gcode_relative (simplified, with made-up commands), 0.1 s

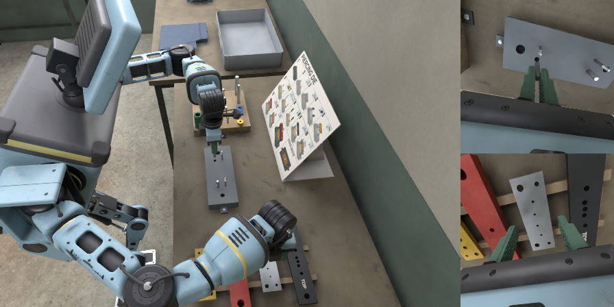R 588 -336 891, 0 1 -100, 100 0 0, 66. L 468 70 918, 0 0 -100, 0 -100 0, 8. Base. Camera 446 -709 1757, 7 66 -75, 99 -11 -1

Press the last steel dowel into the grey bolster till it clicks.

T2 G91 G1 X0.1 Y0.0 Z-0.8 A0.2 B0.1 C0.1 S0.0
